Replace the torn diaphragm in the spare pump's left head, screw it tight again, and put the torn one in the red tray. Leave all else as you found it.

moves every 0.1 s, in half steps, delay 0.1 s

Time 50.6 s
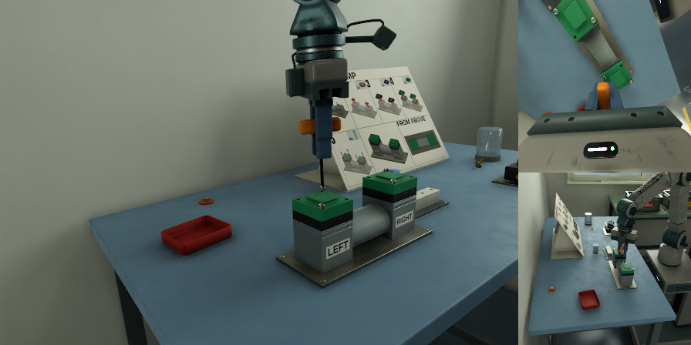C515 R524533379500600500507500400015e598445340

hold
hold
R500502500500452500500
R500502500500406500500
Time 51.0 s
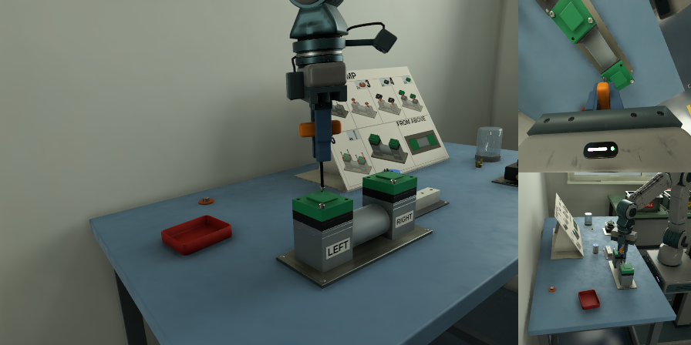C515 R524533379500600500505500400015e597445339

R500502500499380499500
R500502500499378499500
R500502500499376499500
R500502500497376500500
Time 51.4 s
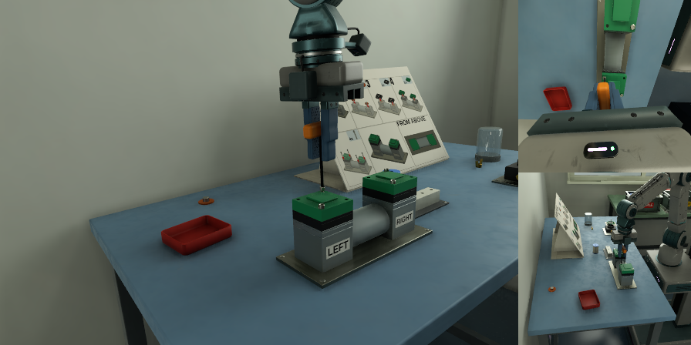C515 R524533379500600500575500434015e597445340

R500502500497376500500
R500502500499378499500
R501502499500378500500
R501502499499376499500
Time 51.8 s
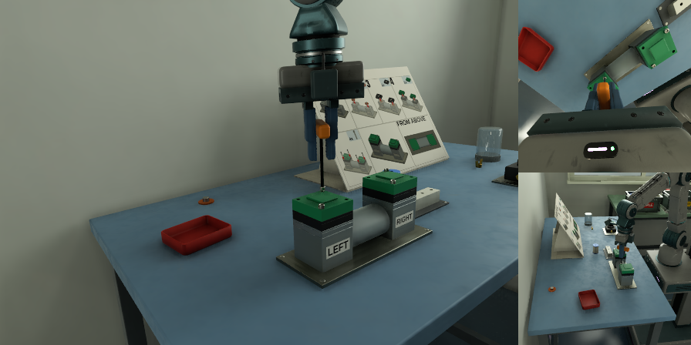C515 R524533379500600500599500511015e598445341

R501502501499376499500
R500502500499378499500
R501502501499378499500
R501502501499378499500
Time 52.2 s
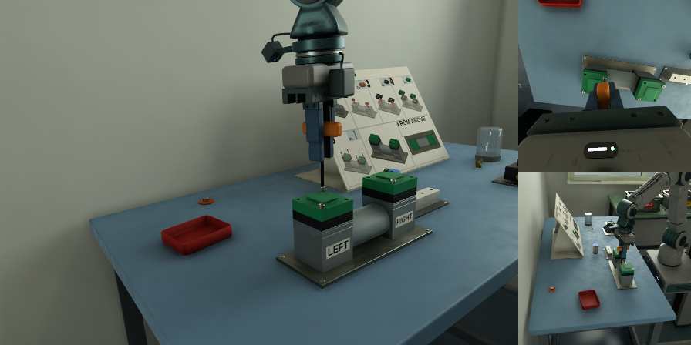C515 R524533379500600500558500581015e598445342

R501502501499378499500
R500502500499378499500
R501502499500378500500
R503502500500378500500
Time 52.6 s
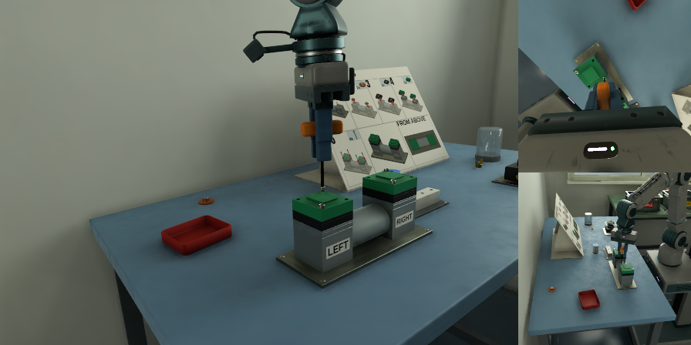C515 R524533379500600500478500598015e598445343

R501502501500378500500
R501504501499378499500
R501504501500378497500
R501504501499378499500
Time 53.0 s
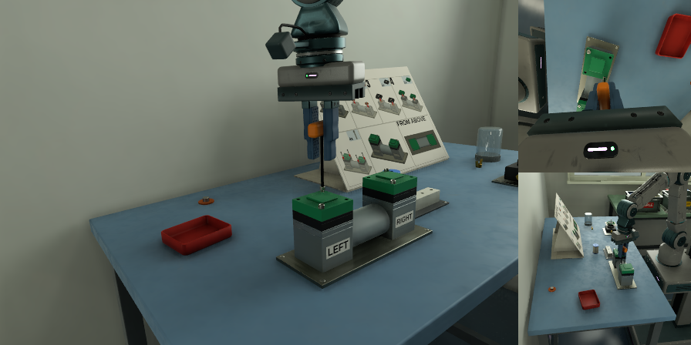C515 R524533379500600500413500549015e599445344

R501504501499378499500
R501504501499382499500
R500504500500392500500
R500504500500410500500
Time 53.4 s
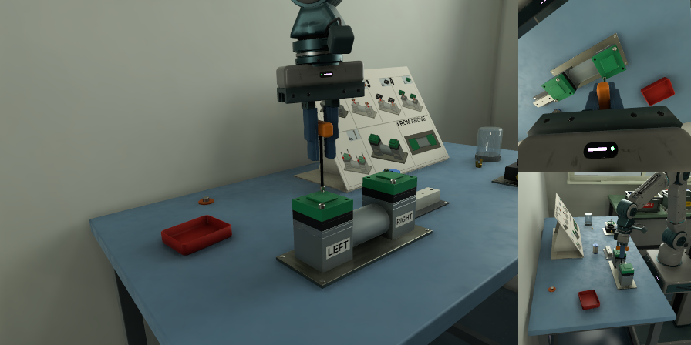C515 R524533379500600500405500469015e599445345

R501504501500446500500
R501504501500478500500
hold
hold
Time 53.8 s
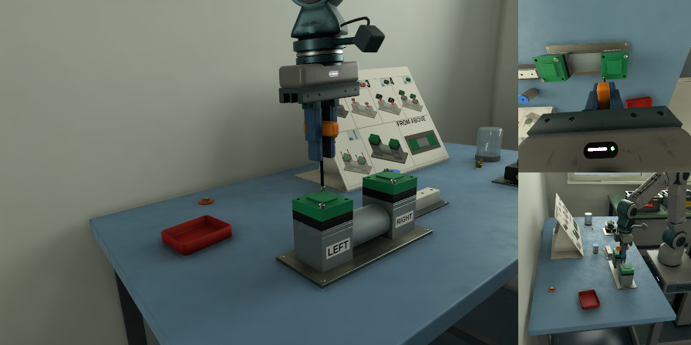C515 R524533379500600500420500440015e600445345

R500494500500512497500
R500488500501530499500
R501488501500566500500
R501492501501598501500
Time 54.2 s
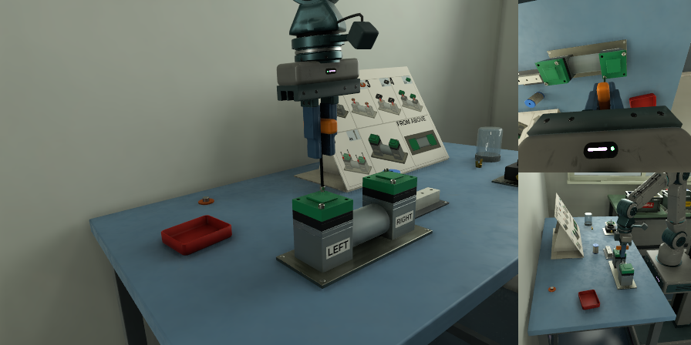C515 R524532379500600500413501451015e600445345

R500498500500616500500
R499500499500620500500
R500500500500620500500
R500500500503620500500
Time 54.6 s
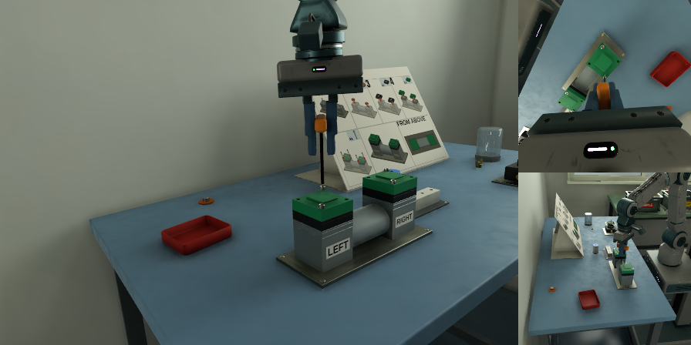C515 R524531379500600500404500527015e600445344

R500500500503622500500
R500500500501622501500
R501500501500622500500
R500500500500620500500
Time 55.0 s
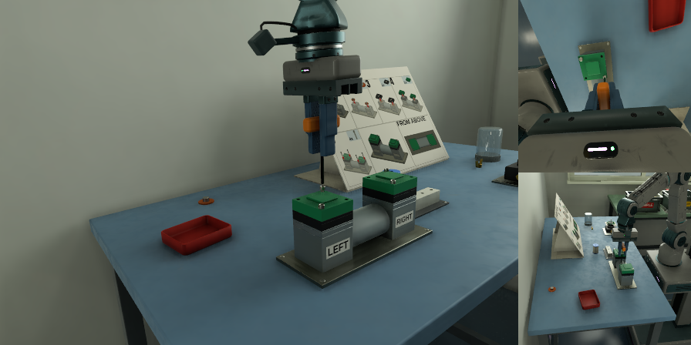C515 R524531379500600500456500590015e600445343

R500500500500622500500
R500498500501622501500
R501498501501622501500
R500500500500620500500
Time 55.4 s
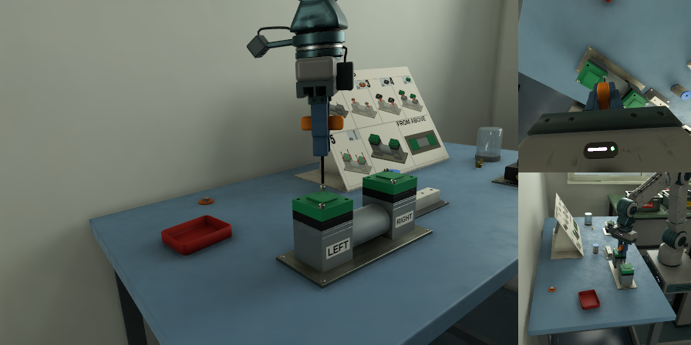C515 R524531379500600500537500593015e599445343

R500500500500620500500
R500500500500622500500
R501500499503622500500
R501500499501622501500
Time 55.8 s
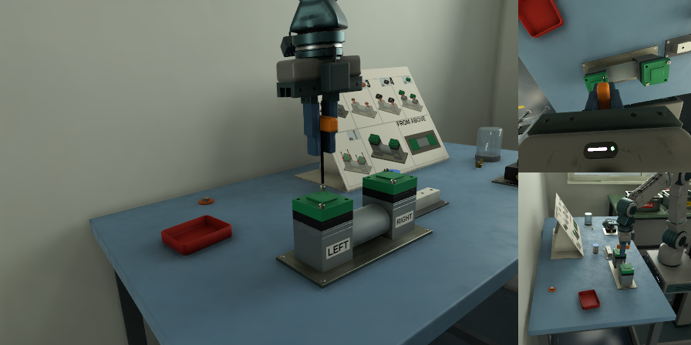C515 R524531379500600500594500535015e599445342

R500500500501620501500
R500500500500622500500
R500500500500622500500
R500500500500622500500e494500489
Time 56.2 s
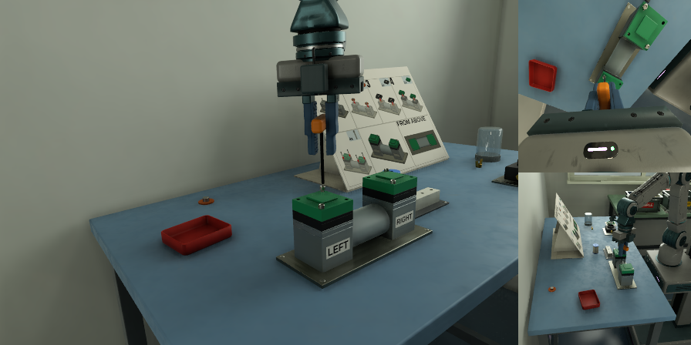C515 R524531379500600500589500453015e599445341

R500498500501620501500
R499500499503614500500
R501502501501590499500
R501504501500562500500
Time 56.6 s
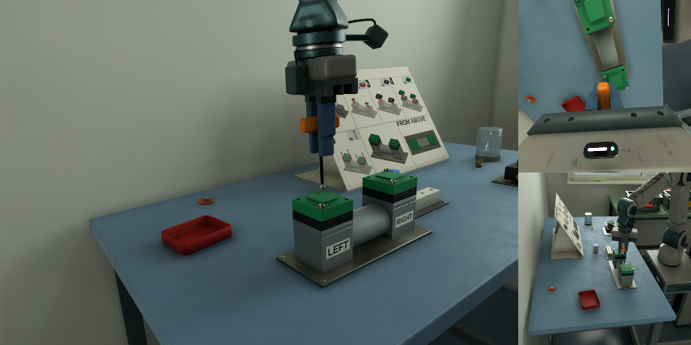C515 R524531378500600500528500404015e598445340

R500508500500536500500
R500512500500520500500
R500510500500510500500
hold
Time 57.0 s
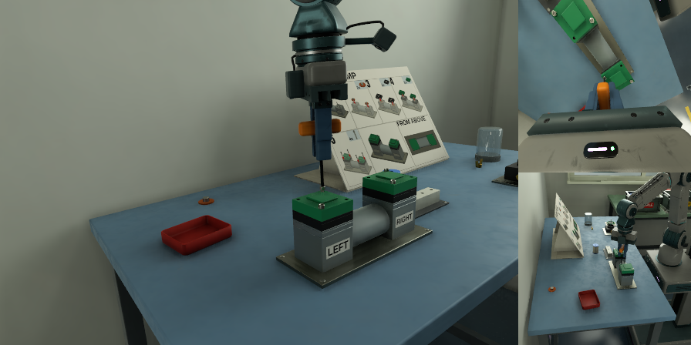C515 R524533379500600500505500400015e597445340

hold
R500502500500452500500
R500502500500406500500
R500502500500380500500
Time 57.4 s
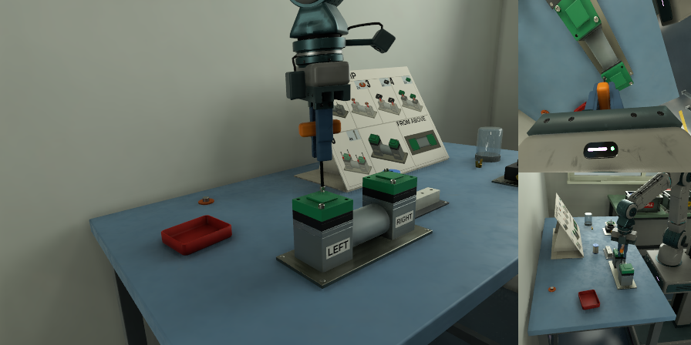C515 R524533379500600500522500403015e597445340

R500502500499378499500
R500502500499376499500
R500502500499376499500
R500502500499376499500
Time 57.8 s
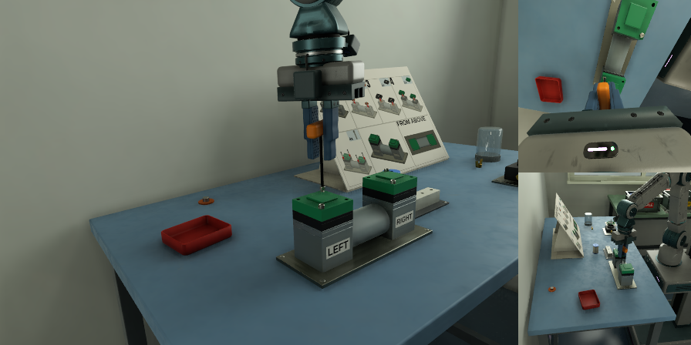C515 R524533379500600500587500451015e598445341

R500502500499376499500
R500502500499376499500
R503502500497378500500
R503502500499378499500
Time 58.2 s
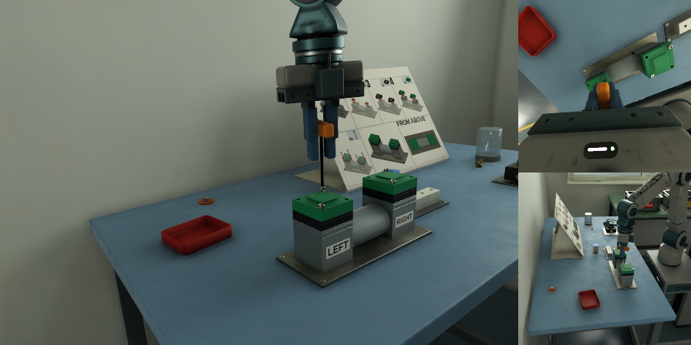C515 R524533379500600500595500532015e598445341

R500502500499378499500
R500502500499378499500
R501502501499378499500
R503502500500378500500
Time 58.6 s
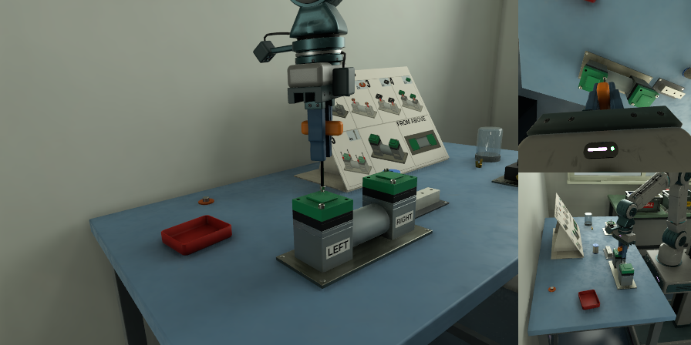C515 R524533379500600500540500592015e598445342

R501502499500378500500
R500502500499378499500
R500502500499378499500
R501502501499378499500
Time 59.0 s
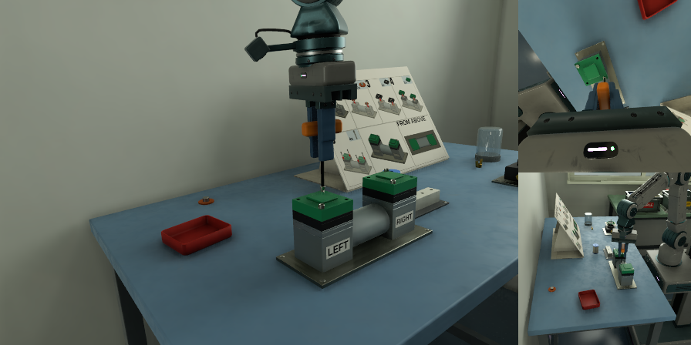C515 R524533379500600500458500591015e599445343

R500502500500378500500
R500502500500378500500
R500502500500382500500
R500502500499400499500
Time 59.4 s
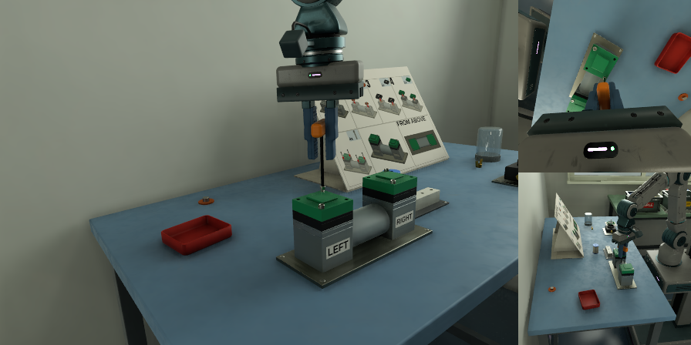C515 R524533379500600500404500529015e599445344

R501502501499422499500
R500502500500456500500
hold
R500502500500498500500
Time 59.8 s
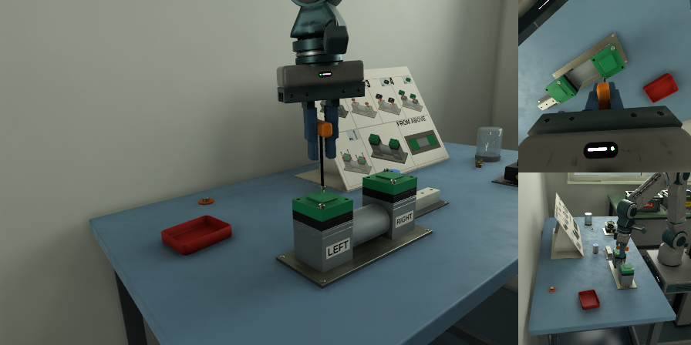C515 R524533379500600500401500484015e600445345

hold
hold
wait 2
R500496500500506500500
R500490500500508500500
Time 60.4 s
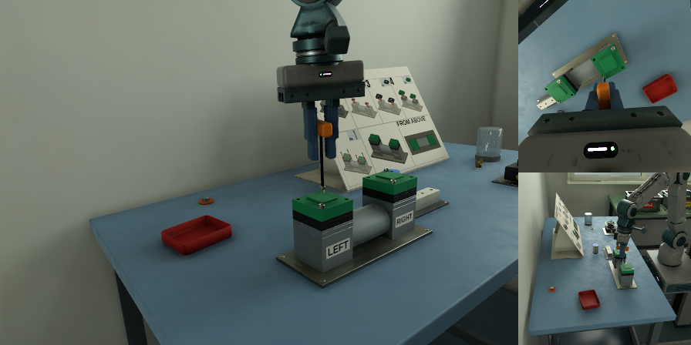C515 R524533379500600500401500484015e600445345

R500482500500508500500
R500482500500510500500
R500484497500536500500
R498488496500568500500
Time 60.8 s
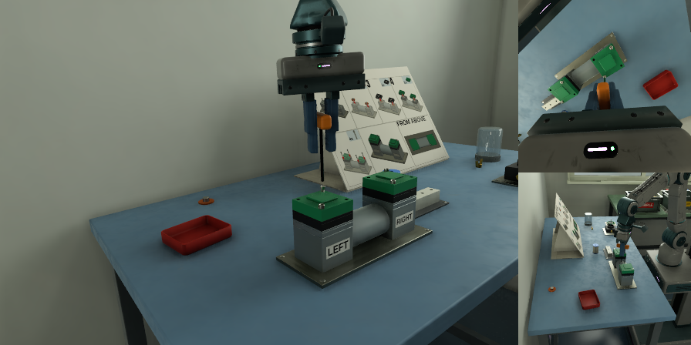C515 R524530378500600500400500491015e600445344

R500490492500594500500
R498494487500608500500
R498496485503612500500
R496496483503614500500
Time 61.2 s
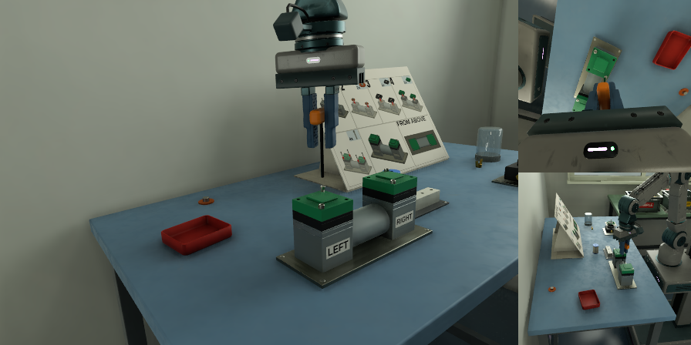C515 R523528377500600500416500554015e601444343

R498496485500614500500
R498496485500614500500
R496496486500612500500
R496498483501612501500
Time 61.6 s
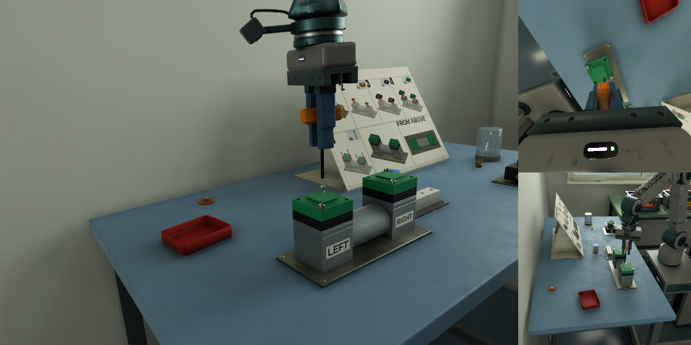C515 R523528373501600500478500598015e601444341

R498498485501614501500
R498498485500614500500
R496498486500614500500
R496500483500614500500
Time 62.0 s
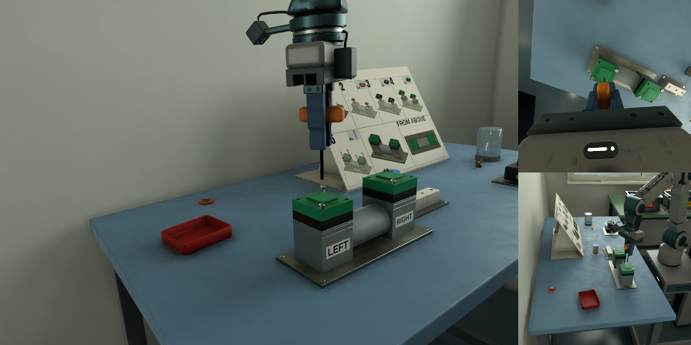C515 R522527370500600500553500585015e601444340

R496500483501614501500
R498498485501614501500
R498500485500614500500
R498500485500614500500
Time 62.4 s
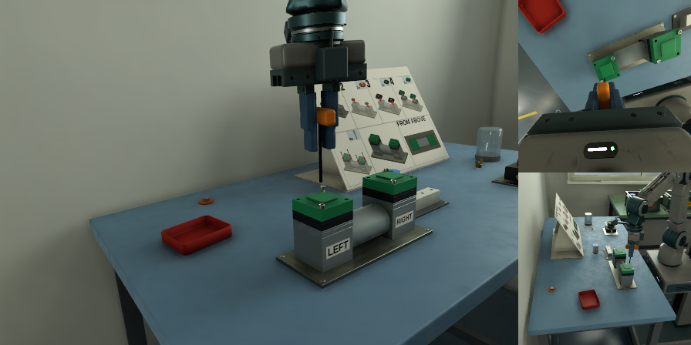C515 R522527367500600500597500522015e601444339

R498500485500614500500
R498498485500610500500
R498500485500600500500
R497500489503586500500
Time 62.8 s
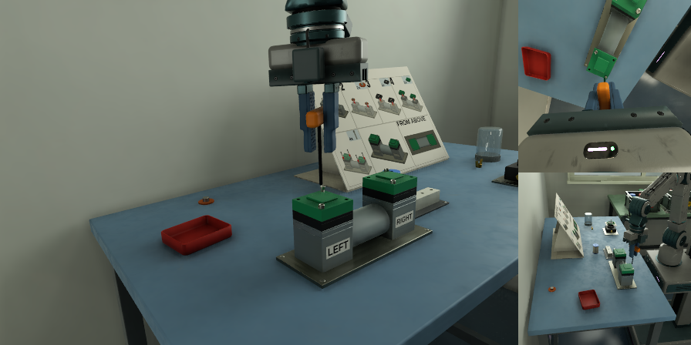C515 R521527364500600499586500448015e601444338

R497500492503564500500
R500498494500544500500
R500500497500522500500
R500500500500508500500
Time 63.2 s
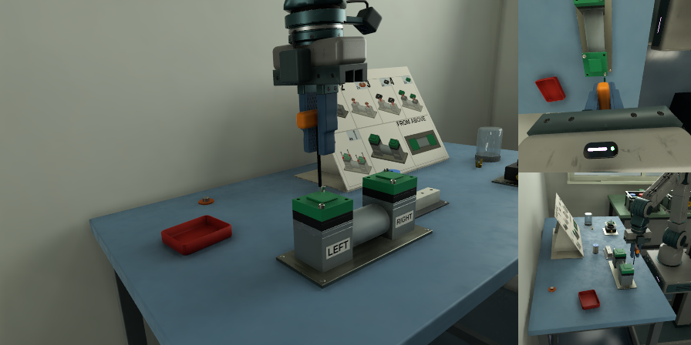C515 R521527362500600500558500418015e601444338

R500500500
hold
hold
R501512499
R501526499
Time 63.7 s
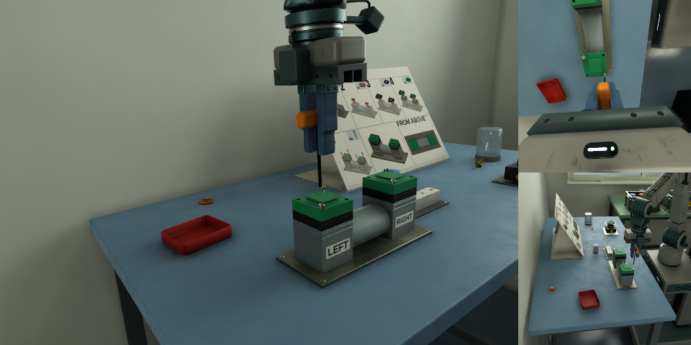C515 R521527362500600500557500418015e601444338

R501532499
R500526500
R501518501
R500510500
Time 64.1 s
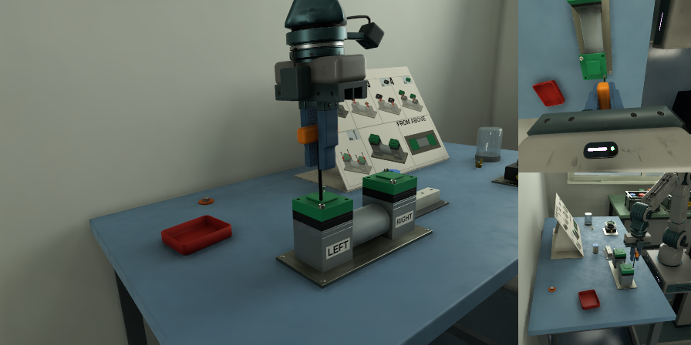C515 R521532362501600500557500418015e600444338

R500506500
R500506500
hold
R500504500
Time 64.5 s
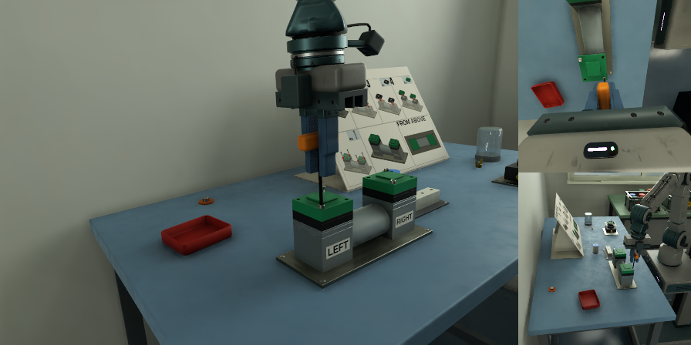C515 R521534362500600500557500418015e599444338

hold
hold
R500504500500454500500
R500504500499408499500
R500504500497380500500
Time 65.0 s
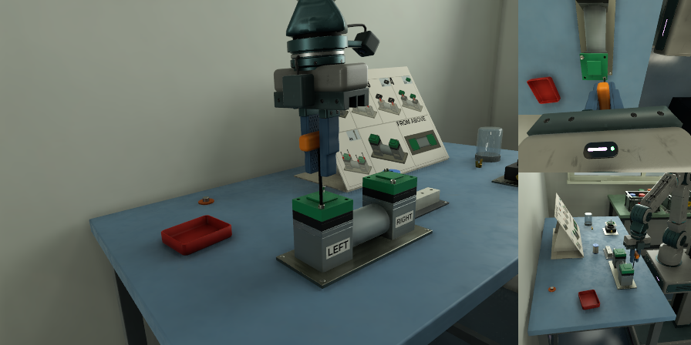C515 R521534362500600501571500430015e600444338

R500504500497378500500
R500504500499378499500
R500504500499378499500
R500504500499378499500
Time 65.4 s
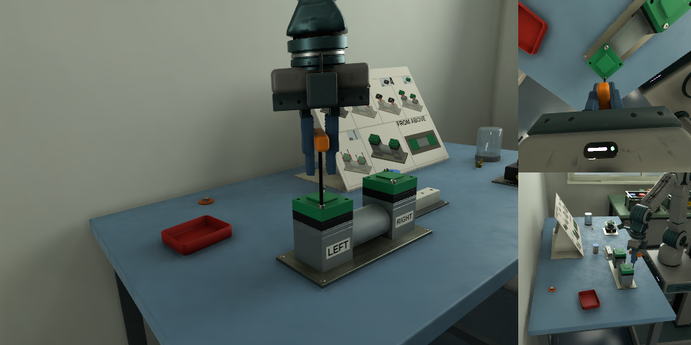C515 R521534362500600500600500505015e600444339

R500504500497378500500
R500504500500376500500
R500504500499376499500
R500504500499378499500
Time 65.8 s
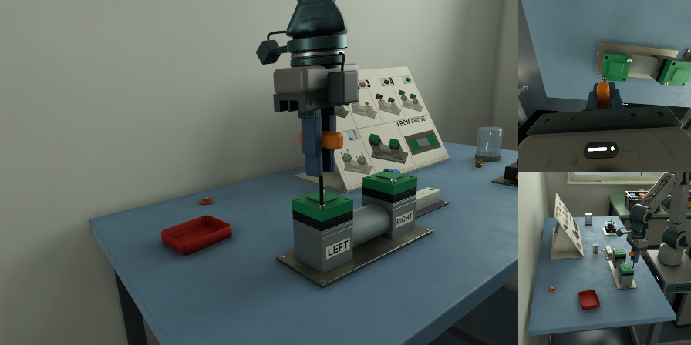C515 R521534362500600500563500578015e600444340

R500504500499378499500
R500504500500378500500
R500504500500378500500
R500504500499378499500
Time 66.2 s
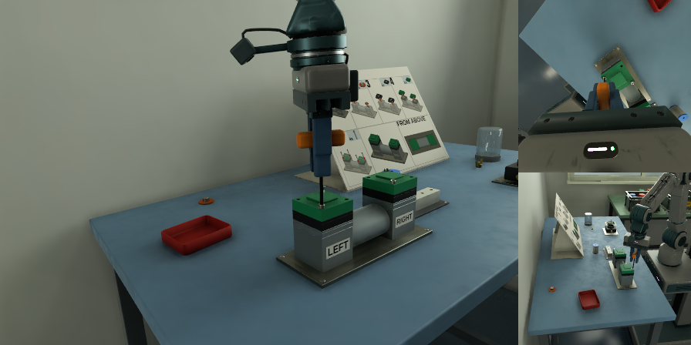C515 R521534362500600500485500599015e600444340

R500504500499376499500
R500504500497376500500
R500506500497378500500
R500506500499378499500
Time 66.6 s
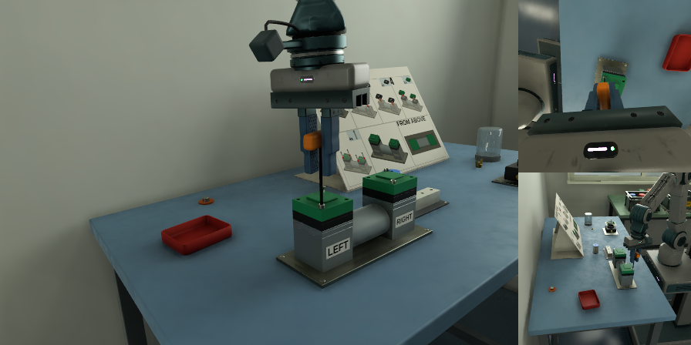C515 R521534362500600500416500555015e600444341

R500506500500378500500
R500506500499376501500e500500497
R500506500497380500500
R500506500499390499500
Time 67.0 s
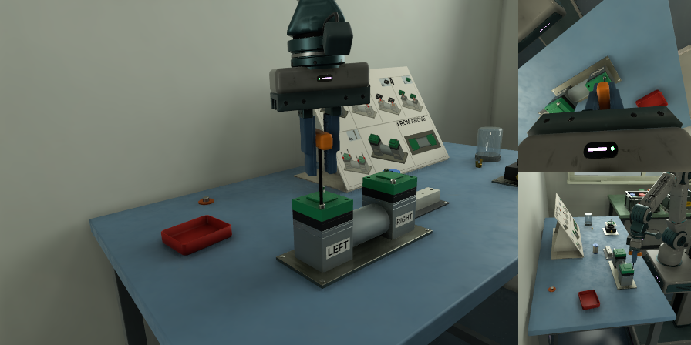C515 R521534362500600500403500474015e601444341

R500506500499408499500
R500506500499442501500
hold
R500506500500496500500
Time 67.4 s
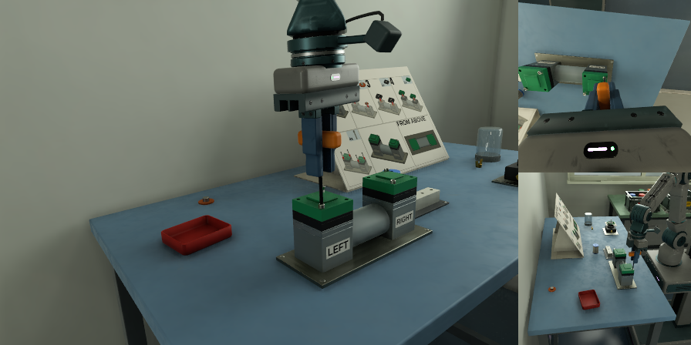C515 R521534362500600500430500429015e601444341

hold
hold
R500496500500510500500
R500488500500528500500
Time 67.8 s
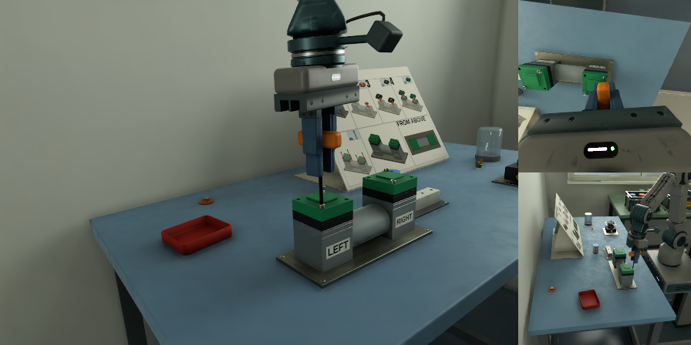C515 R521534362500600500430500429015e601444341

R500488500500564500500
R500492500500598500500
R499498501500616500500
R499500501501620501500
